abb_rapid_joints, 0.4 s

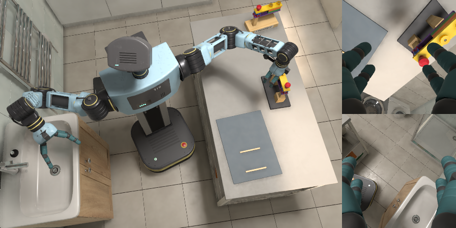R joints 106 134 -42 129 132 -98 78, 219 -406 1332, 66 16 -73, 34 -93 10, 112, tips 19 -66 131, 19 66 131, -19 66 131, -19 -66 131. L joints -46 57 73 103 72 -115 -89, 238 602 1077, 0 0 -100, -36 93 0, 75, tips 19 46 131, 19 -45 131, -19 -45 131, -19 45 131. Torso joints 784. Base. Camera 668 -76 2379, -35 10 -93, 44 90 -7
T_ROB_R: MoveAbsJ [105.7,133.9,-41.7,128.9,131.5,-98.2,78.2], vmax, fine, tool0;
T_ROB_R: g_MoveTo 111.7;
T_ROB_R: Set_thumb [18.6,-65.8,131.2];
T_ROB_R: Set_index [18.6,65.7,131.2];
T_ROB_R: Set_middle [-18.6,65.7,131.2];
T_ROB_R: Set_ring [-18.6,-65.7,131.2];
T_ROB_L: MoveAbsJ [-46.1,57.0,72.7,103.2,71.6,-114.9,-89.1], vmax, fine, tool0;
T_ROB_L: g_MoveTo 75.0;
T_ROB_L: Set_thumb [18.6,45.9,131.5];
T_ROB_L: Set_index [18.6,-45.3,131.1];
T_ROB_L: Set_middle [-18.6,-45.1,131.0];
T_ROB_L: Set_ring [-18.6,45.0,131.2];
Set_torso [784.4];
Set_base [0.0,0.0,0.0];

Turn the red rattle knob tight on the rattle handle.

Stop;
